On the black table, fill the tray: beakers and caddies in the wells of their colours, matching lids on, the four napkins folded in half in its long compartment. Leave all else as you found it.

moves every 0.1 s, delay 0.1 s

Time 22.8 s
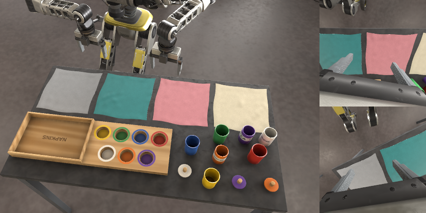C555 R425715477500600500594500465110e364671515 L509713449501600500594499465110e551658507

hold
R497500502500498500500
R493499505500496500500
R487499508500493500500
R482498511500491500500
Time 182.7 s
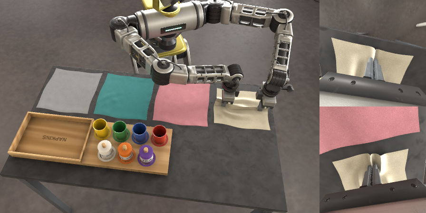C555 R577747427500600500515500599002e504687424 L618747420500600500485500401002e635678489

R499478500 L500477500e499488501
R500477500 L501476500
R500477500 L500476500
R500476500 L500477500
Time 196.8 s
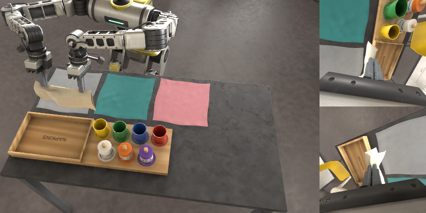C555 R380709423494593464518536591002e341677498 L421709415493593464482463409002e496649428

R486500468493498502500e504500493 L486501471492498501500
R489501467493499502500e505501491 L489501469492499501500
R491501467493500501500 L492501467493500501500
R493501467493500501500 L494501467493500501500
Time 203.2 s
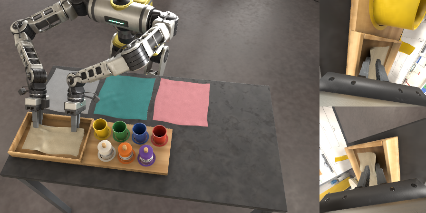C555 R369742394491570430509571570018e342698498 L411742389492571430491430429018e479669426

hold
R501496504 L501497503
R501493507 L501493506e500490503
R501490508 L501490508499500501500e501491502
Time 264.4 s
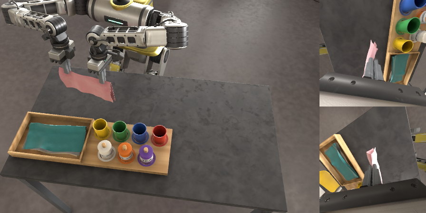C555 R402709444495598484533517593002e347670492 L442709429494598484467483407002e515646427

hold
hold
hold
hold
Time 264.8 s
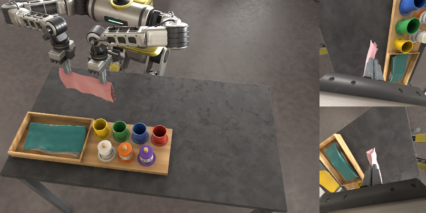C555 R402709443494598484533517593002e347670492 L442709429494598484467482407002e516646427

hold
hold
hold
hold
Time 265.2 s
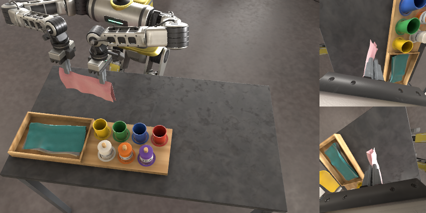C555 R402709443494598484533517593002e347670492 L442709429494598484467483407002e516646427

hold
hold
R495500495499499500500 L495500497499499500500
R489500490497498501500 L490499493497498501500
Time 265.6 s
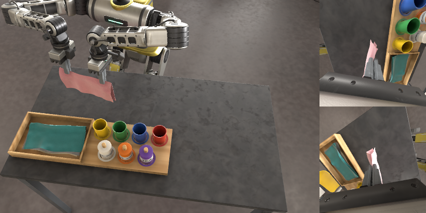C555 R402709443494598483532517593002e347670492 L442709429494598483467482407002e516646427

R483500485496498501500 L485499489496497501500
R480499481495497501500 L482499486495497501500
R476498477494496502500 L478499483494496502500
R473498474493495502500 L475498481493495502500
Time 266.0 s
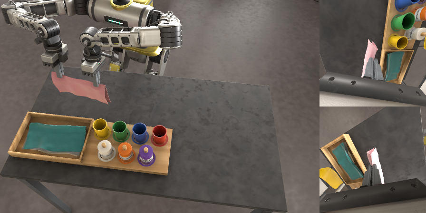C555 R393709435494597476527525593002e344672495 L434709423493597476473475407002e508645427

R472499472492495502500 L474498480493495502500e475497504
R473499471492495502500 L474499479492495502500
R475498470492495502500 L476499478492495502500
R477498469492495502500e499502501 L479500477493495502500
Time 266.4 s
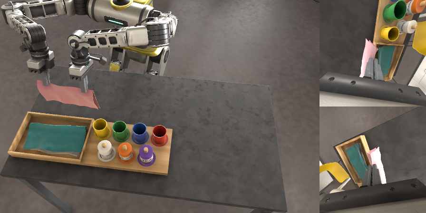C555 R381708422493593465519536591002e343675497 L422708414493593465481464409002e497645429

R480499468492496502500e501501498 L482500473492496502500
R484499468492498502500 L484499471492498502500
R487501467492499501500 L487500469492499501500
R490501466492499501500 L490501468492499501500
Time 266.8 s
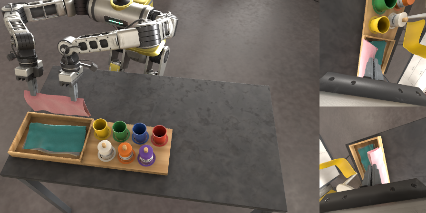C555 R374708410493589456515545588002e343675496 L416708403493590456485455412002e491647429

R492500466492499501500 L492501467492500501500e492504500
R495501466493499501500 L494501467493500501500e492504500
R495501466493500501500 L494500467493499501500
R495501465492500501500 L494501467493499502500
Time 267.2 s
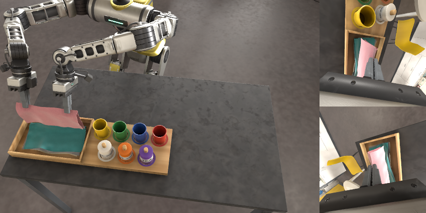C555 R370709394492584446513555583002e348678489 L412709387492583445487445418002e486650429

R494501465492499501500 L494501466492500502500
R495501466492499501500 L495501466492500501500
R495501466492499501500 L495501467493499501500
R495501467493500501500 L494501468493499501500
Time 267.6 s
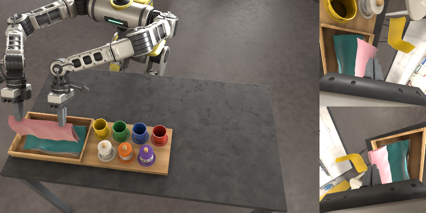C555 R367709379491577437511564576002e353680482 L409709373491577437489436424002e482656428

R496500471494500501500 L495501472493499501500e488509501
R497500475494500501500 L496501477494500501500e490507501
R498500482495500501500 L497499483496500501500
R499500488497500500500 L498500488497500500500
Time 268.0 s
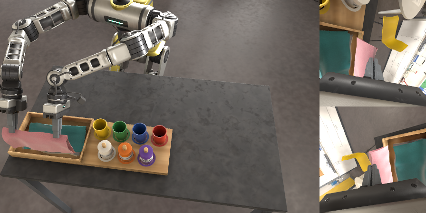C555 R365710368490571431509570571002e359682476 L407710362491572431490430429002e478660428

R499500494 L499500494
hold
L500500500
hold
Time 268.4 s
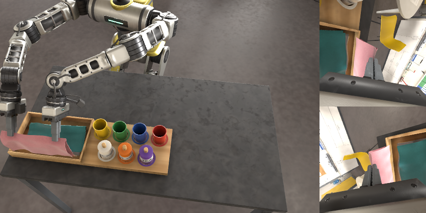C555 R365710366490571430510571570002e360682475 L407710361491571430490429430002e477660428

hold
hold
hold
hold
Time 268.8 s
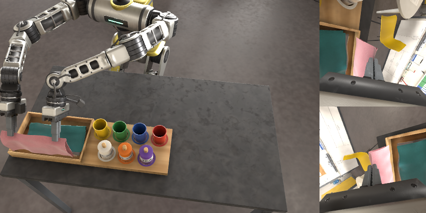C555 R365710366490571430510571570002e360682475 L407710361491571430490429430002e477660428

hold
hold
hold
R500506500500499500500 L500506501
R500512501 L500513501500500501500
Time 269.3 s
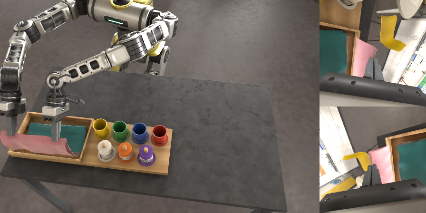C555 R365710366491571430510571570002e360682475 L407710361491571430490429430002e477660428

R500517502e496505503 L500518502
R501518504 L501519504
R501517509 L501517509
R501515513 L502514512
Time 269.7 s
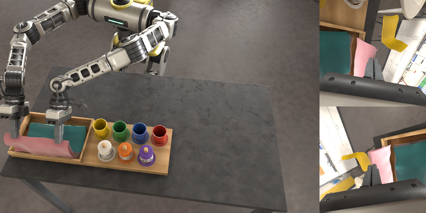C555 R365717368491571430509571570002e358684477 L407717362490571430491429430002e478663427

R501512515 L502512515500499500500
R502512516 L502511516
R502512516 L502511516e501494502
R502512516 L502512516
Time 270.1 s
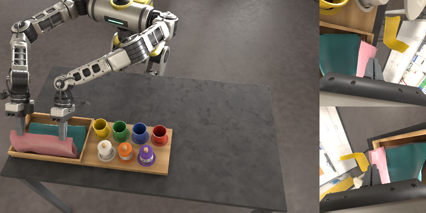C555 R366723375491571430509571570002e353688482 L408723369491571430491429430002e479662426

R502512515 L501513516
R501513515 L501513515
R501513515 L502513515
R502513515 L502513516
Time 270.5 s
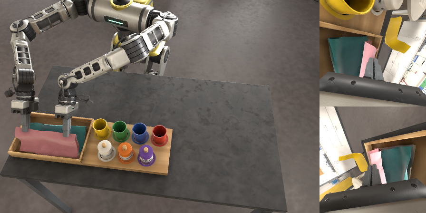C555 R367728381491571430509571570002e349690487 L409728375491571430491429430002e479661427

R502513514 L502513515
R501513514 L501513514
R501512513 L501512513
R501510512 L502510512
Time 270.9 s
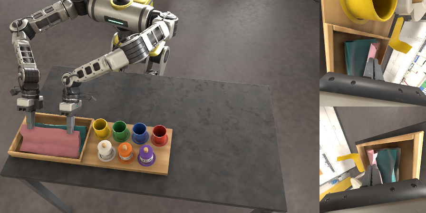C555 R368733387491571430509571570002e345693492 L410734382491571430491429430002e479662427

R502509510 L502509510
R501509510 L501509509
R501509510e496500507 L501509509e496500502
R501509509 L501509510
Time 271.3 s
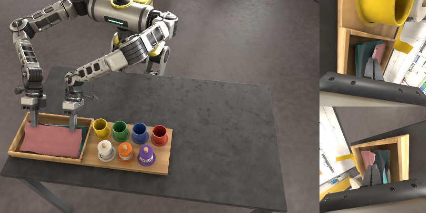C555 R368738392491571430509571570002e343695496 L410738386491571430491429430002e478663427

R501507508 L501507509
R501507507 L501507507
L500504504
R500502501
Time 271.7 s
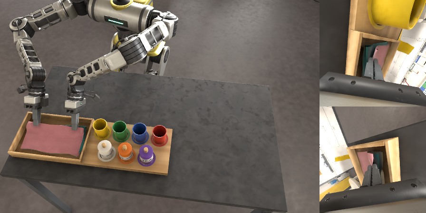C555 R369741395491571430509571570002e342695498 L411741390491571430491429430002e477663427

R500500500
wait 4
R500500499
hold
hold
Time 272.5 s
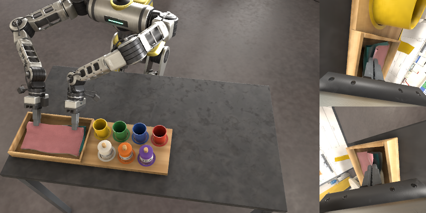C555 R369741395491571430509571570002e342695498 L411741390491571430491429430002e477664427

hold
R500498499500500501516 L500498498500501500516
R500497498 L500496497
R500497498
L500499500500500499500
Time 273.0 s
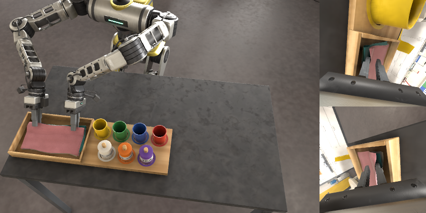C555 R369740395490571430509571570018e342695498 L411740389490571430491429430018e477663427

hold
L499500500
hold
L500500500
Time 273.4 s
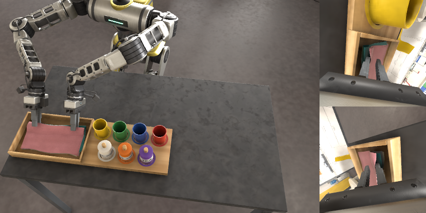C555 R369740395490571430509571570018e342695498 L411740389491571430490429430018e477663427

hold
R500497503 L501496503
R501493507 L501492507
R501490509499500499500 L501490509
R501490509 L501491509
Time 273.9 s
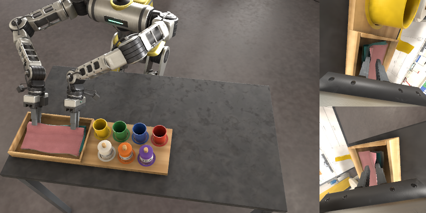C555 R369738396490571430509571570018e342694499 L411738390491571430490429430018e478662427

R501490508 L501491508
R502490508500500500504 L502490508501500500504
R502491510502501500500 L503490509502500500500
R504490512504501499508 L504489510504500500510
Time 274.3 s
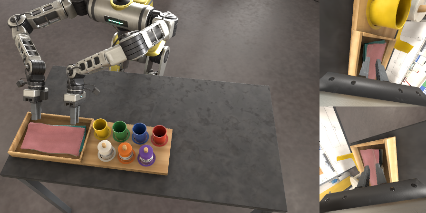C555 R369734400491570429509571570022e340693502 L412734394491571430490430430020e479659428

R506487515507501499500 L506487513506501499500e510487502
R508484518509501499510 L507484516509502499509e514485501
R510483521511502498500 L509482518511502499500
R511483522512502498509 L510482519511502498510
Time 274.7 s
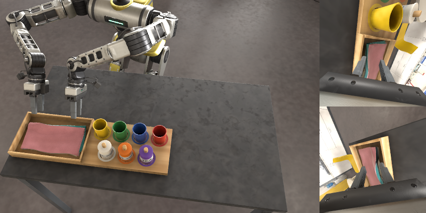C555 R372728406491577436511564576040e339689503 L414728400490577437489436424039e483653428

R512483523512502498500 L511483521511502498500
R513483524511502498516 L512483522512502498516
R515484528512503498500 L515484524512502498500
R517484531512503498518 L516484526512502497518
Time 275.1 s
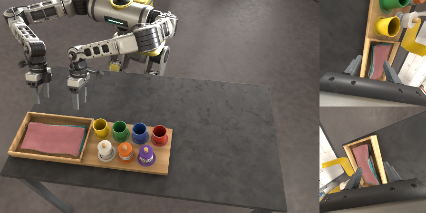C555 R377721416492586450516550585065e340683501 L419721409491587451484451415065e492649428

R519485534512503498500e503484497 L518485529512503497500e519491502
R521486537512503497515 L520486531512504497514e520491502
R521487535512503497500 L520487530511503498500
R518489531511503498509 L517489527510502498509
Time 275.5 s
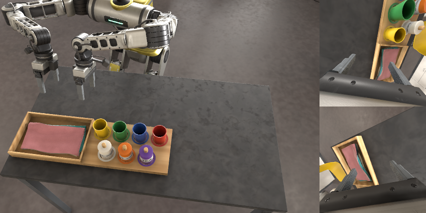C555 R385714431493594467521534592098e341677501 L427714421492594468479467408097e500646428

R515491525509503498500 L514491522509502498500
R512493520507502498504 L511493518507502498504
R509495515505501499500 L508495513505502498500
R506497510503501499500 L505497508503501499500
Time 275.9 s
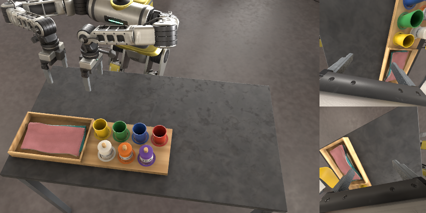C555 R392710442495598480526521594110e342674499 L433710431494598480475479405110e506645428

R503499505 L503499504
R501500501501500500500 L501500501
L500500500
hold
